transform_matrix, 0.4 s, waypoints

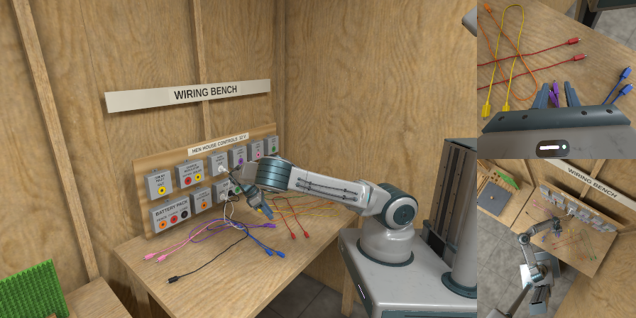R 421 -257 70, -58 0 -82, 1 100 -1, 31. Base. Camera 445 765 658, 9 -95 -31, -100 -8 -5
matrix: -0.818 0.007 -0.576 0.421 0.009 1.000 0.000 -0.257 0.576 -0.005 -0.818 0.070; gripper: 0.031
base: 0.000 0.000 0.000

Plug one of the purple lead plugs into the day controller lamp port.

matrix: -0.820 0.004 -0.572 0.422 0.006 1.000 -0.002 -0.258 0.572 -0.005 -0.820 0.057
